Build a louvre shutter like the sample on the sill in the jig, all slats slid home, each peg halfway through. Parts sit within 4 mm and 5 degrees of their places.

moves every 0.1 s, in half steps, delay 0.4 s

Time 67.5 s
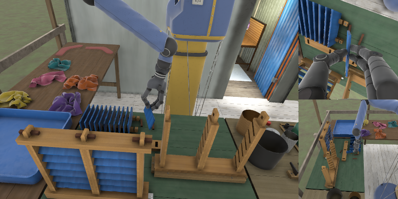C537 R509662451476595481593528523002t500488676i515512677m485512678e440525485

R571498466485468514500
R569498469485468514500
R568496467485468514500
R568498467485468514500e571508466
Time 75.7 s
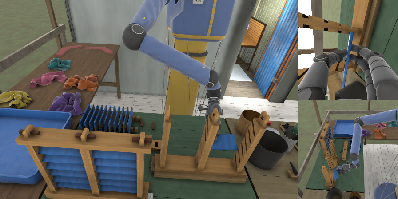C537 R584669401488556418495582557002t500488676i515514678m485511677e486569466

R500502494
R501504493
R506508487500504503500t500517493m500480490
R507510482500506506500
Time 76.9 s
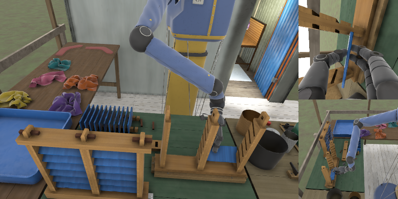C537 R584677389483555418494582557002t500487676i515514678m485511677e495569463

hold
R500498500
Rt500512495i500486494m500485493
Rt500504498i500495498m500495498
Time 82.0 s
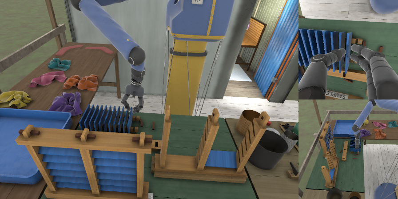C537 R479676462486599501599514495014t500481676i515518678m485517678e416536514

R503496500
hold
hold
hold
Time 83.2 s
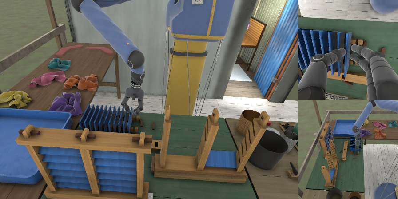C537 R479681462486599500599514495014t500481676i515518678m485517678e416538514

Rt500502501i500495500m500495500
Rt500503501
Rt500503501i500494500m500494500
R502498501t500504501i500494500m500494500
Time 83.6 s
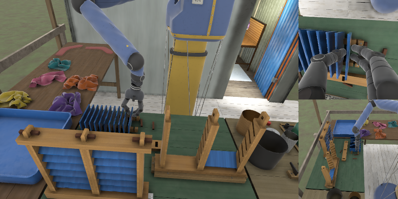C537 R479683462486599500599514495012t500483676i515518678m485517678e417540514

Rt500503499i500497499m500496499
Rt500512495i500491496m500491496
Rt500520489i500486492m500485492
Rt500522488i500484492m500483492
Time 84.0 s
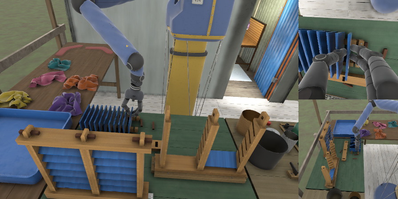C537 R479683462486599500599514495006t500485677i515514679m485513679e417540514

R502494501t500522489i500483493m500482492
R503474503
R503450503i500483493
R510424501e492466506
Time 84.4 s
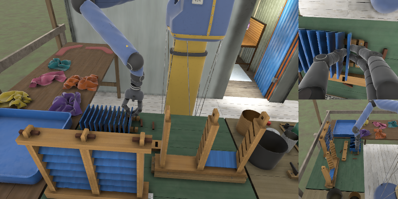C537 R479683462486599500599514495003t500487676i515512678m485512678e417540514

R521412497499498502500e497458497
R542418488495490506500
R562432477494480510500
R574458469491474513500e548480426
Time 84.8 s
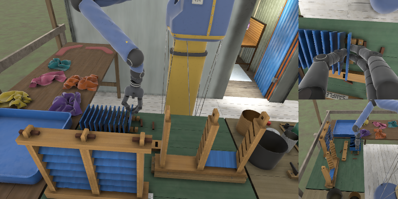C537 R479676463486599500599514495002t500488676i515512678m485512678e415538515

R578478465488470514500e566470412
R577490463487468515500e567478413
R577490466487468515500e565494422
R578488467485468514500e567500428
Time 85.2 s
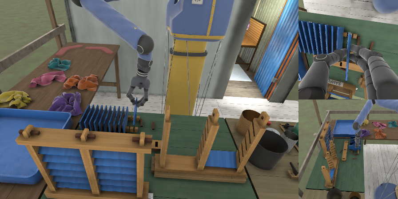C537 R489661459482598494598518505002t500488676i515512678m485512678e418531510

R576490468485468514500e577486426
R576488468485468514500e588472426
R577490466485468514500e587480430
R577490466487468515500e579500439
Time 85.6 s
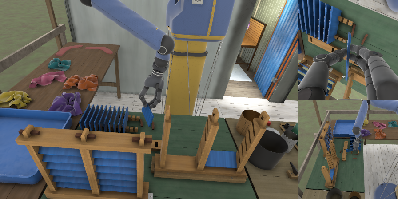C537 R505659451475595479592529525002t500488676i515512678m485512678e433526492

R574488466487470515500e574508448
R575488465485470514500e574504451
R574494469485468514500e573508458
R576490468485468514500
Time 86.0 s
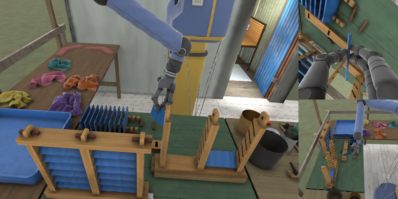C537 R521658443473589463580542542002t500488676i515512678m485512678e453522475

R574490466485468514500
R575492465485468514500
R574492466485468514500e559506474
R576490468485468514500e556504477
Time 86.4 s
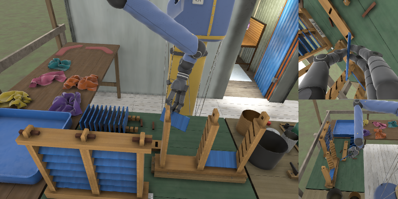C537 R537655435475582448564554555002t500488676i515512678m485512678e471523464

R574488466484468513500e547502485
R574490466484468513500e529516491
R574490466485468514500e518518494
R573492468485468514500e511514496
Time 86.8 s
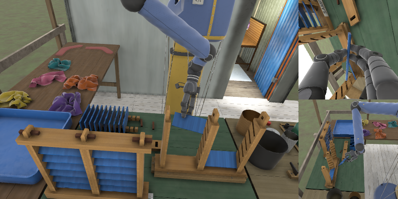C537 R553654426480573435543566561002t500488676i515512678m485512678e487524457

R571492466487468512500e496506502
R561500466489472509500e492490501
R548502462491478508500e496480499
R531508464493484505500e494478500
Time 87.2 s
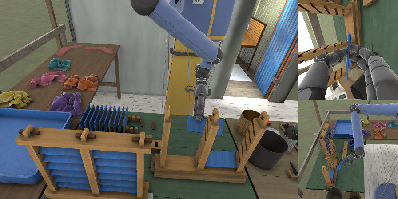C537 R570652418490564424521576561002t500488676i515512678m485512678e497526454

R516514469e494482500
R506508481498496499500e501478498
Re503478500
R503496503
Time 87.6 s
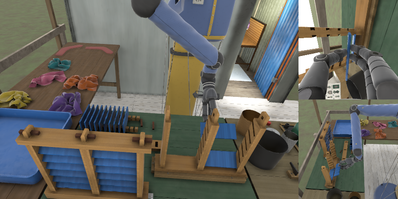C537 R582652409499558418504582558002t500488676i515512678m485512678e498528454

hold
hold
hold
R502498504
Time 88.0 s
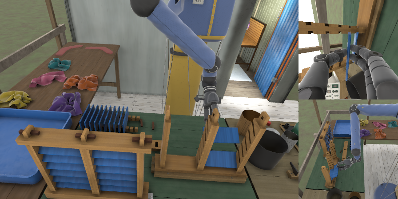C537 R583654405501557418502582557002t500488676i515512678m485512678e498528454

hold
hold
hold
R504502495500500497500e497496503
R505506488e493500502
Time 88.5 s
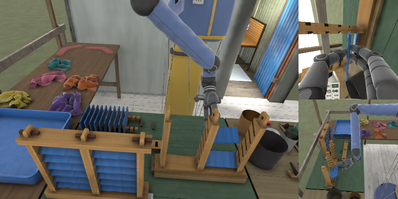C537 R583654406501557418502582557002t500488676i515512678m485512678e497527454

R503508487501500498500e492504503
R502506489e490504502
R501504493e490506505
R500504494e492504503
R498504493e489504504
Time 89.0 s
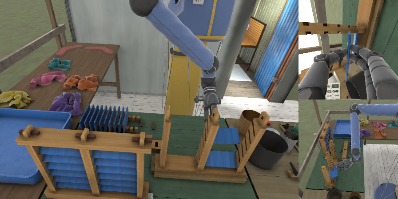C537 R583656404502557418503582557002t500488676i515512678m485512678e496528455

R499506492e490508505
R504508490500502500500
R507508485500504503500
R510512479499506504500
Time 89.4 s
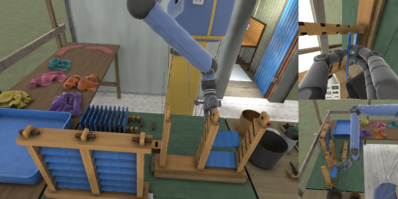C537 R583657402502557418504582558002t500488676i515512678m485512678e493531455

R507518474499506504500
R503520469
R500522466
R501516472
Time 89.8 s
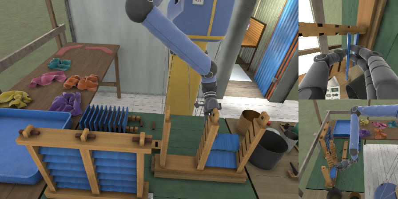C537 R583659399500558418504582558002t500488676i515512678m485512678e492535456

R500510482
R501504493
hold
R502498501
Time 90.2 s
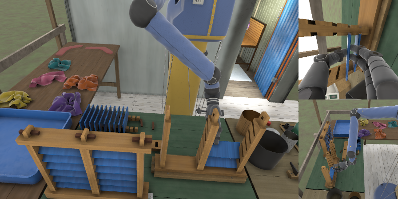C537 R583665391497557418504582557002t500488676i515512678m485512678e497539455

Rt500520490m500481491
Rt500515493i500487495m500485494
Rt500505498i500495498m500495498
Rt500499500i500501500m500501500
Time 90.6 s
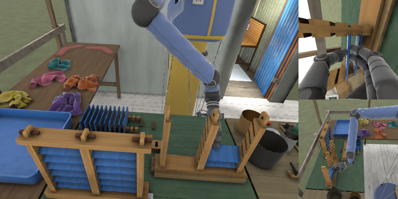C537 R583666389497557418504582557002t500488676i515512678m485512678e498538455

Rt500498500i500502500m500502500
Rt500497500i500503500m500503500
Rt500497500i500503500m500503500
Ri500503500m500503500
Rt500498500
R503494505
R503482524
R500470545t500499501e475502507
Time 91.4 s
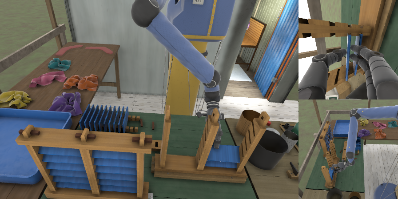C537 R583667389497557418504582557011t500483676i515516678m485516679e498538455

R490464563504506498500e455526519
R478466571507512495500
R454482569508522491500
R435496560510530488500e426610555
R423504552512532486500e440600557
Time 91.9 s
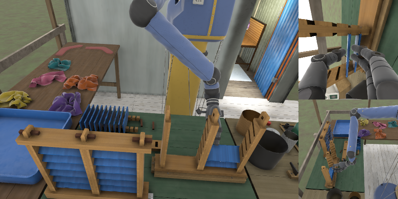C537 R583663393497557418504582557013t500482676i515517678m485517679e495539456

R423506547510532488500e461556535
R423508547512534489500e485492503
R422504544512534489500e499438483
R421504545513534488500e494414482
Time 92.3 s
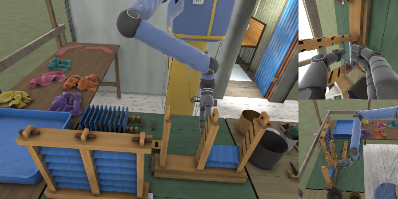C537 R573659407490564423518577562014t500481677i515517678m485517679e479556465

R420504547515534489500e489404482
R418504546515534489500e486404488
R418504546516536487500e470424504
R417504547516534487500e441456526
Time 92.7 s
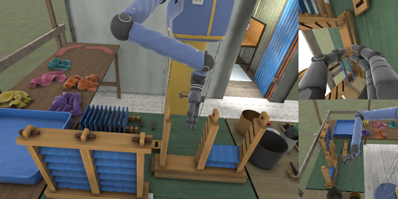C537 R555661417481572433539568562014t500481677i515517678m485517679e472556468

R418506548515534486500e421482543
R418506548515534486500e417496553
R420506547515532486500e414498560
R421506545515532486500e413496565
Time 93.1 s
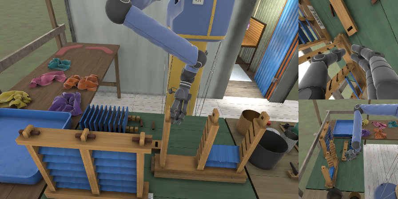C537 R537663427474580445560558555014t500481677i515517678m485518679e468537466

R421504545515532486500e417494568
R421504545515532486500e416492573
R420506547515532486500
R420506547515532486500
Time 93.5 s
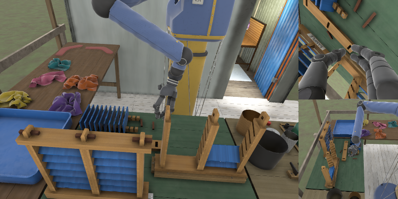C537 R519665437472587461578545544014t500481677i515517678m485518679e451535477

R420506547513530485500
R420506547513530485500e428496589
R420506547513530485500e440494585
R427510542513528488500e446498578
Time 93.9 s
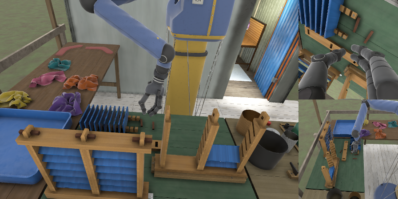C537 R501667447474594477591532528014t500481677i515517678m485518679e434533491

R437518536511526491500
R458528527507518492500
R476534516504510495500e485524529
R492522506e493520515
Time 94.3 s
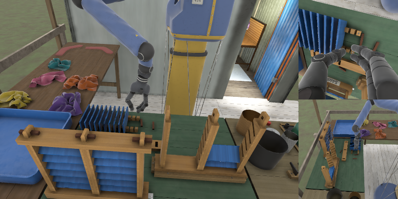C537 R483669457481598492598520509014t500481677i515517678m485518679e419532509

hold
R502496501
hold
R502500504
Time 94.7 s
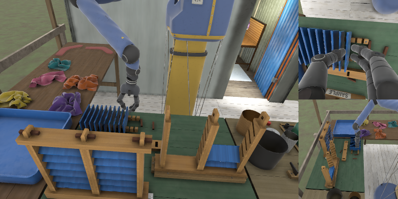C537 R473675462486599500599514496014t500481677i515517678m485518679e413535519

R500514503500502500500
R499528504
R499530504
R500520503
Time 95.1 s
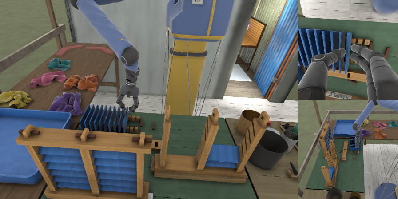C537 R472676463486599500599514496014t500481677i515517678m485518679e413536520

R499508502t500498500
R500502503
hold
R500500503t500502501i500495500m500495500
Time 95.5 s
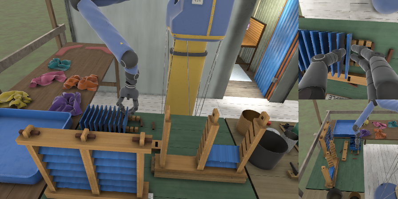C537 R472682463486599501599514495013t500482677i515517678m485518679e413539519

Rt500503501m500494500
Rt500503501i500494500m500494500
Rt500499500i500499499m500498499
Rt500507497i500494497m500493497
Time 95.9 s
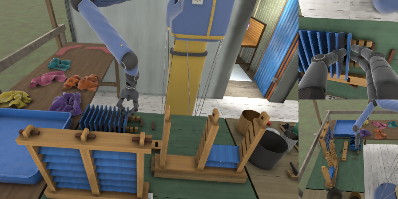C537 R472683463486599500599514495011t500484676i515517678m485517679e413539519

Rt500515492i500488494m500487494
R502494501t500521489i500483493m500483492
R503474503t500520490
R504450501
R510424501e489464509
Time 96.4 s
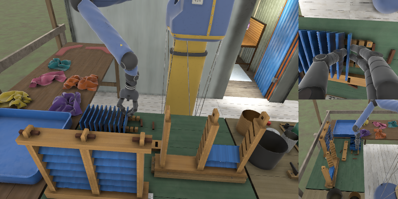C537 R472683463486599500599514495005t500486676i515514678m485514679e413539519

R521410497499498502500
R542414488498490506500m500483493
R564430478494482510500
R577452469491474513500
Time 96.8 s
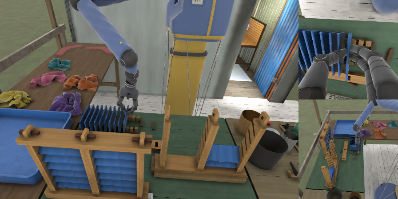C537 R472678463486599500599514495002t500488675i515513677m485513678e412537520

R582472463488470514500e555476415
R584482464487468515500e563466406
R583480466487468515500e565478413
R581482467487468515500e566488420
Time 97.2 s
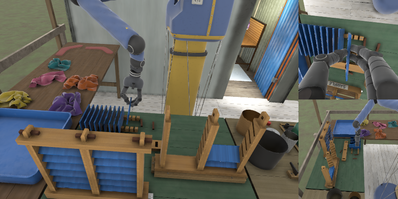C537 R480661461483599496599517501002t500488675i515513678m485513678e414530516

R583482466485468514500e577470414
R583480466485468514500e583470419
R581480467487468515500e580488429
R580480466487468515500e578498438
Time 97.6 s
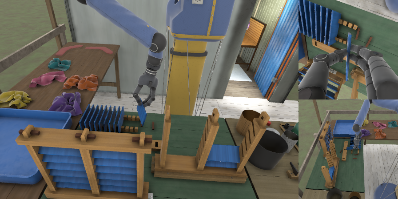C537 R497657452476595482594528522002t500488675i515513678m485513678e428525497

R581484464485468514500e577500442
R580484466485468514500e574504448
R581478464485468514500e576498452
R580486469487470512500e575498456
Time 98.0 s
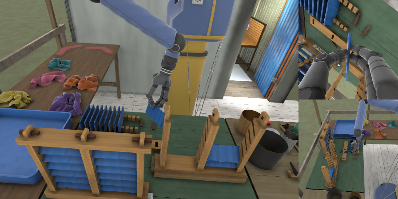C537 R514653444472590466582540540002t500488675i515513678m485513678e447520479

R580482466487470512500e590470454
R577482466485468514500e591464459
R578480465485468514500e573482471
R578482467485468514500e559502477
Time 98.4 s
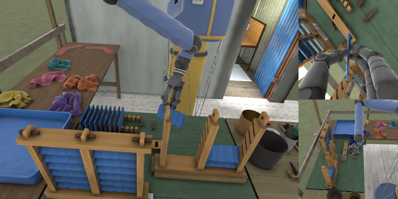C537 R531650436474583451566553553002t500488675i515513678m485513678e466520467

R578484467485468514500e551506484
R578484467487468512500e546500484
R580482466487468512500e525510493
R580484466485468514500e514516496
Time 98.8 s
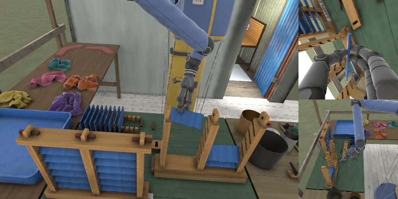C537 R549646427479575437547564561002t500488675i515513678m485513678e486514458

R575484465487468512500e511504496
R568490464487472509500e489514504
R553500464491478508500e477516509
R533504462493484505500e471504506
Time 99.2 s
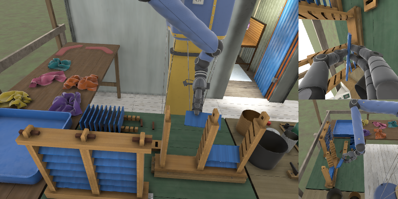C537 R566643419489566426525574563002t500488675i515513678m485513678e498515454

R520514467496490502500e469510508
R509510484e476504506
R504500495e487492502
hold
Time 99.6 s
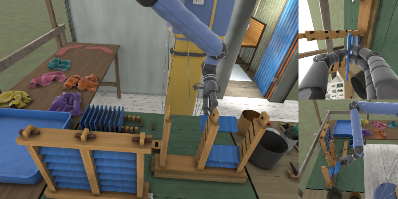C537 R580641410498559419506581559002t500488675i515513678m485513678e500518453

hold
hold
hold
R502500494501500498500
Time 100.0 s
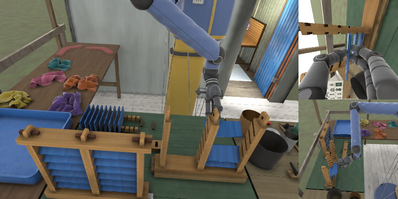C537 R583644405501557418502582557002t500488675i515513678m485513678e496521454

R503504487503500497500
R503504487503500497500e492492503
R502504491e482508506
R498502493e478512507
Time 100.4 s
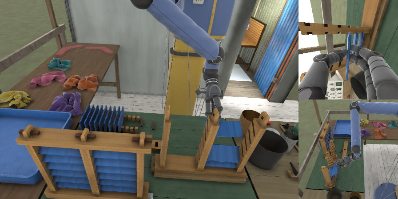C537 R583644405501557418503582557002t500488675i515513678m485513678e496521454

R497502495e481510507
R500504494e487506502
R502506491500500500500e497502500
R506508487500502503500e511510499
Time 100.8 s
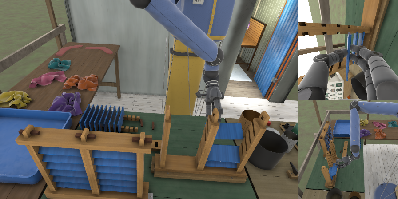C537 R583645402502559419504581559002t500488675i515513678m485513678e494521455

R509508484500506506500t500518492m500482492e524522494
R508512478e522520496
R505518476500504503500e517516496
R502520470e515508497
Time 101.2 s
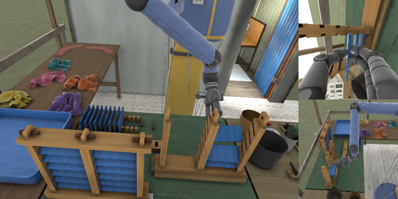C537 R582647400502559419504581559002t500488675i515513678m485513678e491523456

R502518467e518494494
R501518474e514496496
R500508484e507496498
R501502493e503496500
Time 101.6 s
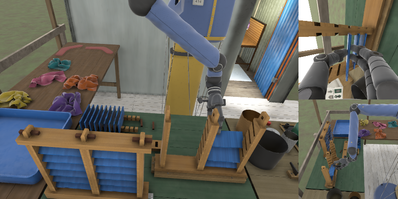C537 R583651395497559420504581559002t500489675i515513678m485513678e496528455

Re502496501
hold
hold
hold
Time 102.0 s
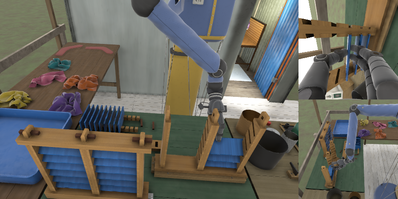C537 R583655389497559419504581559002t500489675i515513678m485513678e499528454

R502498501t500513494i500487495m500486494
Rt500504498i500496498m500495498
Rt500499500i500501500m500501500
Rt500498500i500502500m500502500
Rt500497500i500503500m500503500
Ri500503500m500503500
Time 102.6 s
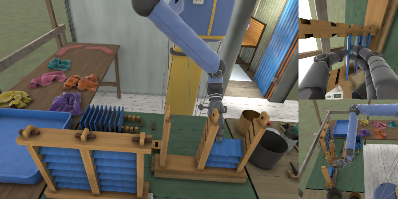C537 R583655388497559420504581559002t500488675i515513678m485513678e499527454

Rt500498500
hold
R505494507t500498501
R505482525
R500470545500502500500t500498501
